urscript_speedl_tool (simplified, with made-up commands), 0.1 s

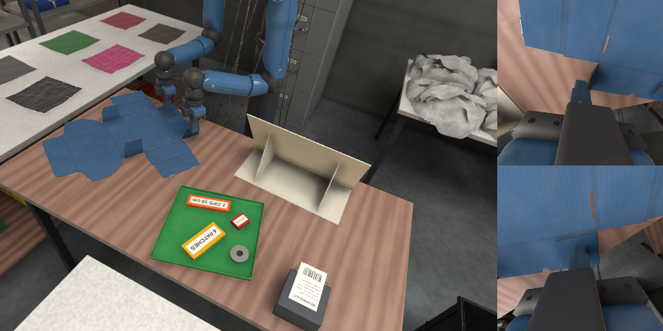R -266 843 1172, 0 100 0, -58 0 81, 0. L -120 793 973, 1 100 -1, -58 1 81, 0. Base. Camera 863, 9 70 70, 99 -12 0

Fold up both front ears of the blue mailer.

right: speedl(in_tool([0.002, -0.004, -0.004, 0.03, -0.01, -0.01]), a=5)
right: rq_move(241)
left: speedl(in_tool([0.000, 0.000, 0.000, 0.00, 0.00, 0.00]), a=5)
left: rq_move(255)
set_base([0.001, -0.003, 0.00])
